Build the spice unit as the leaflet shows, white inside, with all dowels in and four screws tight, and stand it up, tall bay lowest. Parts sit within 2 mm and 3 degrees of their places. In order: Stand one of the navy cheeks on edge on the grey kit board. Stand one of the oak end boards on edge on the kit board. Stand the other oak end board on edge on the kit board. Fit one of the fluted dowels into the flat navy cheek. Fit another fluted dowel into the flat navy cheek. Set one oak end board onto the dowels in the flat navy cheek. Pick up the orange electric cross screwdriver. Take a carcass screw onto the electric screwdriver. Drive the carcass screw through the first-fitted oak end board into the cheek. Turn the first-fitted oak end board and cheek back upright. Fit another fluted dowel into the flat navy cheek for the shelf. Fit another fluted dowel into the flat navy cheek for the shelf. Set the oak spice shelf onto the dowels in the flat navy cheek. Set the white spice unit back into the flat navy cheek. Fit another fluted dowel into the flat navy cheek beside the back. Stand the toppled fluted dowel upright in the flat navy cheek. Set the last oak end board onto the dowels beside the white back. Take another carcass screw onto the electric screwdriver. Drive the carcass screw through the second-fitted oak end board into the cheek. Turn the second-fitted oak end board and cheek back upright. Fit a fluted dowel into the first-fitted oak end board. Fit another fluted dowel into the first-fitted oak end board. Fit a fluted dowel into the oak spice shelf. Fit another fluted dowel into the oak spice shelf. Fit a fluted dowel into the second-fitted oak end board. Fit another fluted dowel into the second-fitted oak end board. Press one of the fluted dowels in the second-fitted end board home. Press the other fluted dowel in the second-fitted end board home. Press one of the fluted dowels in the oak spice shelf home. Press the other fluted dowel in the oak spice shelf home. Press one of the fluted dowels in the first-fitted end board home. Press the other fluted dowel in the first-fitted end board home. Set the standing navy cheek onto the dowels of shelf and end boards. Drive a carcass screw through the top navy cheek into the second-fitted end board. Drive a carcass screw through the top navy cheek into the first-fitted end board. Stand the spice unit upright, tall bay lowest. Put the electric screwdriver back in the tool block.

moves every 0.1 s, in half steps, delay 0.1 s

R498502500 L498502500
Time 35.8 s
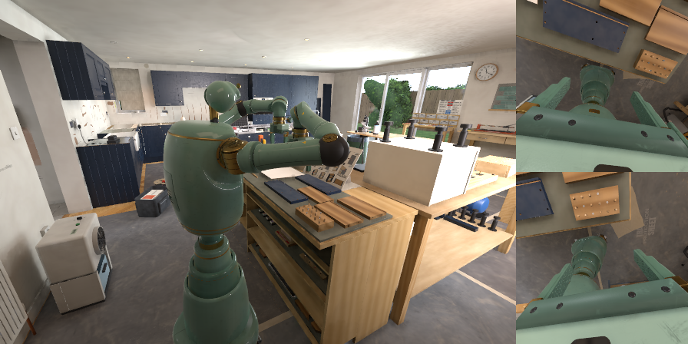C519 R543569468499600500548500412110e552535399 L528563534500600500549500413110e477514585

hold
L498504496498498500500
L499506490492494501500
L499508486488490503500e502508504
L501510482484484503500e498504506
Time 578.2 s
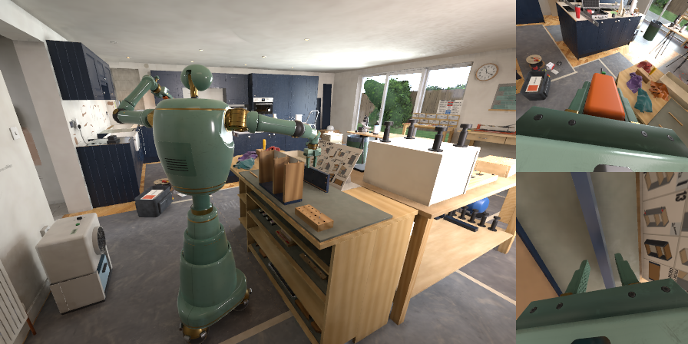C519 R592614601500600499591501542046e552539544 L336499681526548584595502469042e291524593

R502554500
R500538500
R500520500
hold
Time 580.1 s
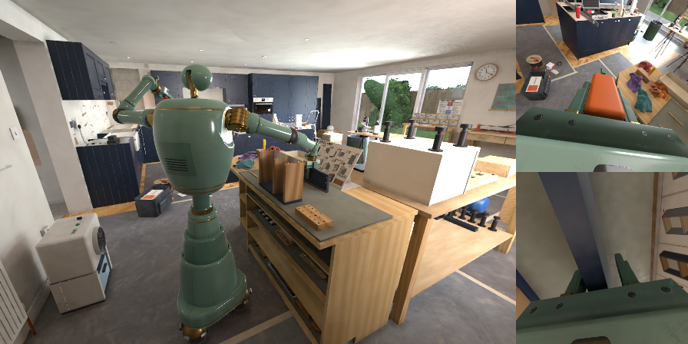C519 R593632601500600500591500542046e547550552 L336499681526548584595502469042e291524593

R500502500500500500460
R500504498500500500472
hold
R502498498
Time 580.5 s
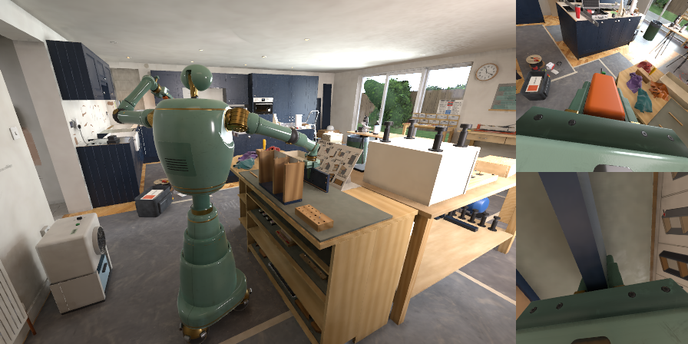C519 R593632601500600500591500542017e547550552 L336499681526548584595502469042e291524593

R500490498
R500474498
R498454498e520466477
R498430498e522454468
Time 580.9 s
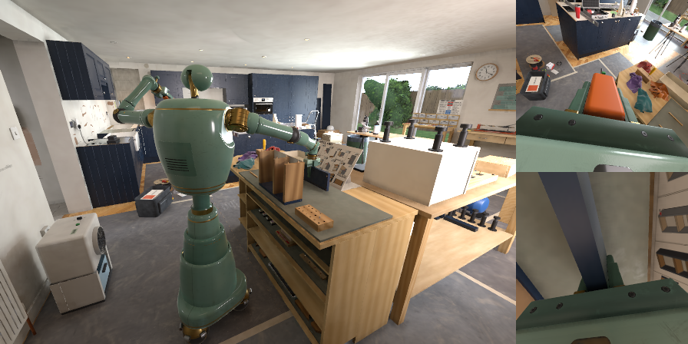C519 R593628601500600500591500542018e548548550 L336499681526548584595502469042e291524593

R496410498e525450464
R494400496e523452466
R494392496e517452465
R494388496e512454469
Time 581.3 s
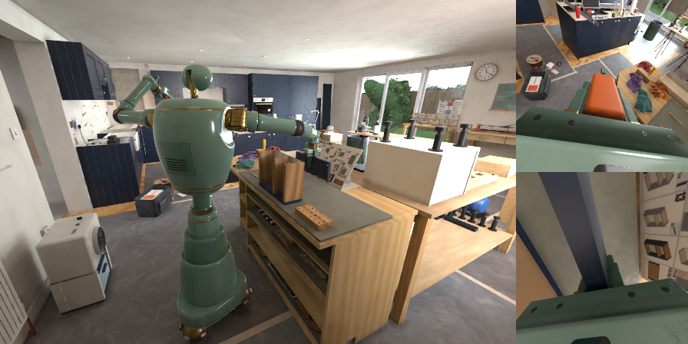C519 R592608600501600500591499542018e553538542 L336499681526548584595502469042e291524593

R492388495e510458479
R494390496e505460484
R494390496
R494392496
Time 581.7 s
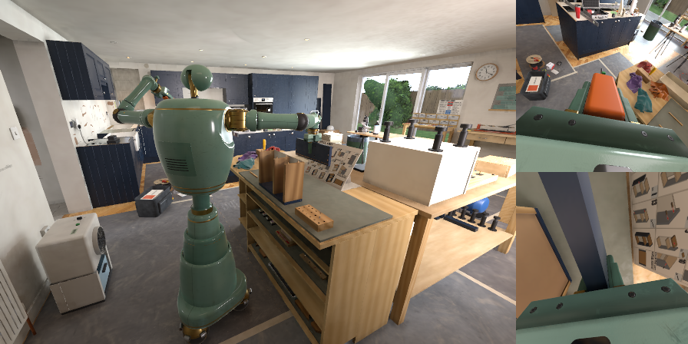C519 R591584599500600500591500542018e555529537 L336499681526548584595502469042e291524593

R494394498
R494412498
R496436500
R498464500
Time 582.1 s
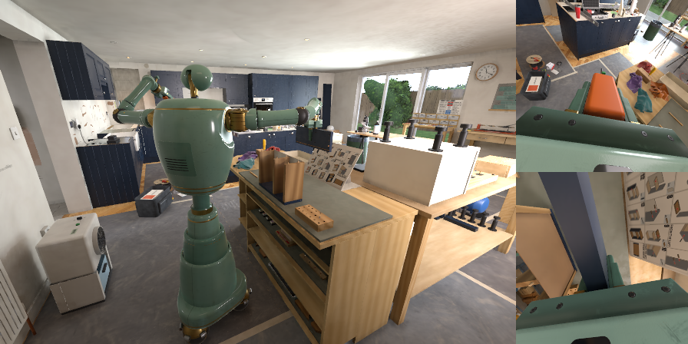C519 R590564599500600500591500542018e555522536 L336499681526548584595502469042e291524593

hold
hold
R498500498
hold
hold
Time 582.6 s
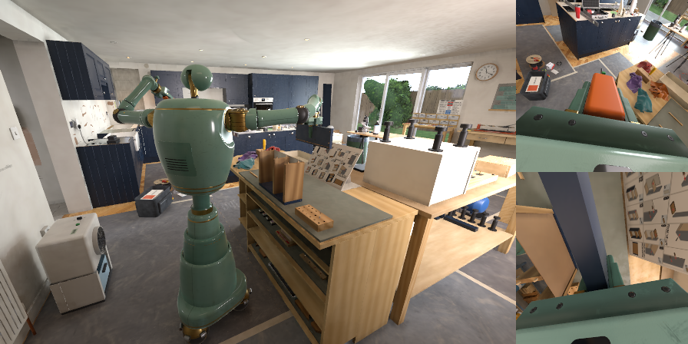C519 R590561599500600500591500542018e555520537 L336499681526548584595502469042e291524593

hold
hold
R498500500
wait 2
R498498498
hold
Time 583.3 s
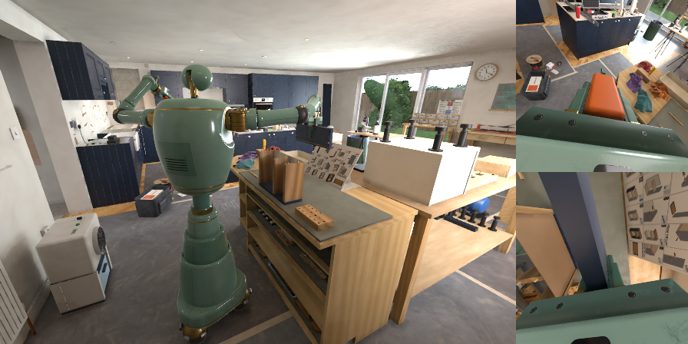C519 R589561599500600500591500542018e555520537 L336499681526548584595502469042e291524593

hold
B498502499
B494507496
B490512492
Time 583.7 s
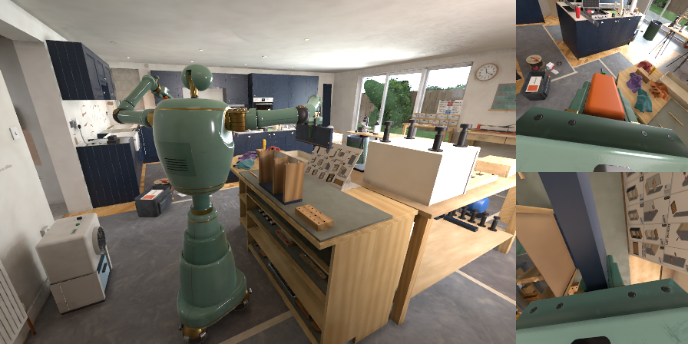C519 R589561599500600500591500542018e555520537 L336499681526548584595502469042e291524593

B487517489
B483522487
B480525484
R498500498 B477529481
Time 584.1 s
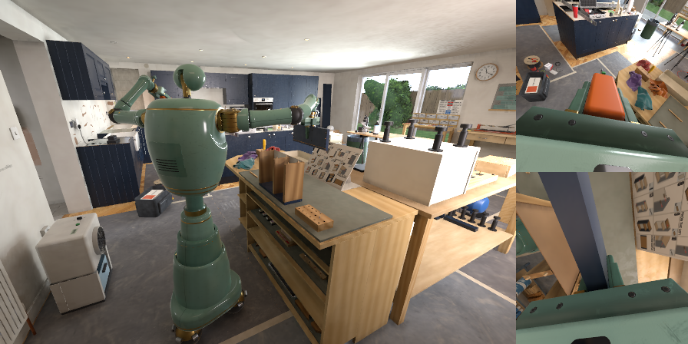C519 R581560589500600500592500539018e546520529 L331499680529548583594502466042e284524594

B475533479
B474534479
B471537477
B471537477
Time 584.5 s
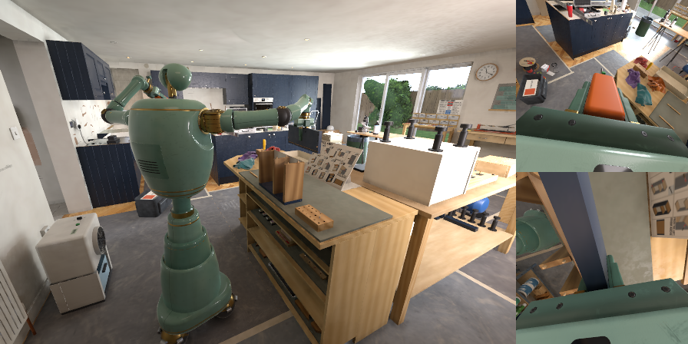C519 R567560572500600500594500533018e529520516 L323499679534548581592502460042e272524597

B471537476
B471537477
B472536478
B474533479
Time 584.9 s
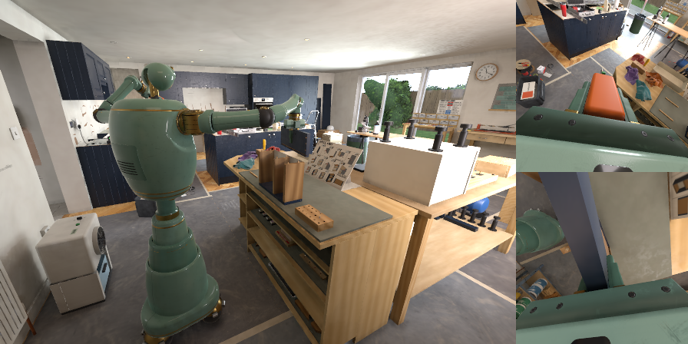C519 R550561555500600500597500526018e508520501 L314499679540548578589502454042e257524600

B476531480
B479528483
B481524485
B484519488
